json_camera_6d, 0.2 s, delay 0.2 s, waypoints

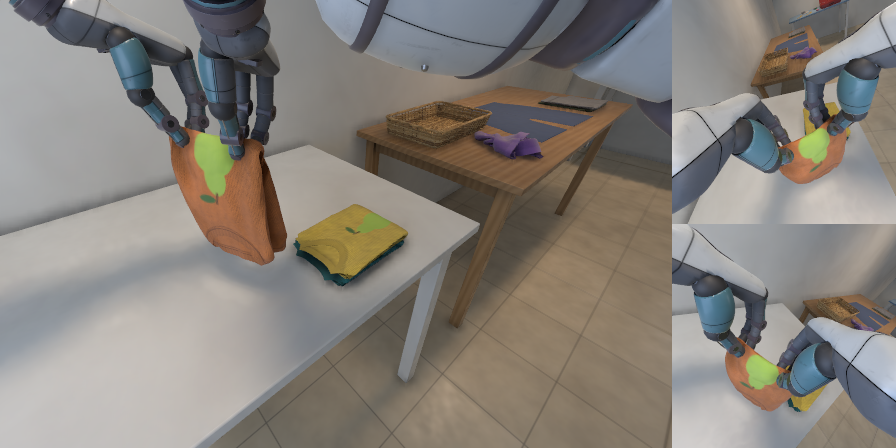R -131 -111 395, -21 76 61, 20 -58 79, 3, tips 20 48 153, 30 71 155, 6 73 155. L -221 -135 423, 18 85 49, -50 51 -70, 3, tips 25 -48 153, 30 -71 155, 5 -70 154. Base. Head 6 36. Camera 1241, 0 -81 -59
{"right": {"position": [-0.131, -0.111, 0.395], "rotation": [-0.956, -0.291, 0.032, 0.202, -0.577, 0.791], "gripper": 0.003, "thumb": [0.020, 0.048, 0.153], "index": [0.030, 0.071, 0.155], "middle": [0.006, 0.073, 0.155]}, "left": {"position": [-0.221, -0.135, 0.423], "rotation": [0.846, 0.120, -0.519, -0.501, 0.512, -0.698], "gripper": 0.003, "thumb": [0.025, -0.048, 0.153], "index": [0.030, -0.071, 0.155], "middle": [0.005, -0.070, 0.154]}, "base": [0.000, 0.000, 0.000], "head": [0.106, 0.628]}

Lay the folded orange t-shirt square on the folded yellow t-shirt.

{"right": {"position": [-0.096, -0.104, 0.389], "rotation": [-0.912, -0.374, 0.170, 0.364, -0.544, 0.756], "gripper": 0.000, "thumb": [0.023, 0.062, 0.147], "index": [0.030, 0.060, 0.151], "middle": [0.006, 0.066, 0.152]}, "left": {"position": [-0.179, -0.138, 0.430], "rotation": [0.754, 0.201, -0.626, -0.637, 0.456, -0.621], "gripper": 0.000, "thumb": [0.024, -0.071, 0.144], "index": [0.030, -0.054, 0.148], "middle": [0.006, -0.063, 0.151]}, "base": [0.000, 0.000, 0.000], "head": [0.106, 0.628]}
